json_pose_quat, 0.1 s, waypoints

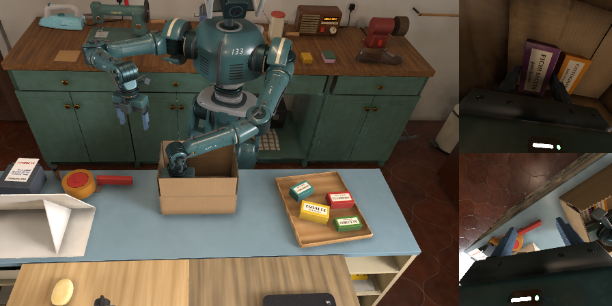R 450 -216 241, 0 0 -100, 1 100 0, 80. L 552 -13 42, 0 1 -100, -33 94 1, 59. Base. Camera 1307 334 1056, -70 -16 -69, -28 96 6
{"right": {"position": [0.450, -0.216, 0.241], "rotation": [0.000, -0.003, -1.000, 0.000], "gripper": 0.080}, "left": {"position": [0.552, -0.013, 0.042], "rotation": [0.002, -0.169, 0.986, 0.003], "gripper": 0.059}, "base": [0.000, 0.000, 0.000]}

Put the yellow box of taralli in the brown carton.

{"right": {"position": [0.451, -0.217, 0.241], "rotation": [0.000, -0.006, -1.000, 0.000]}, "left": {"position": [0.552, -0.013, 0.110], "rotation": [0.001, -0.167, 0.986, 0.000]}}
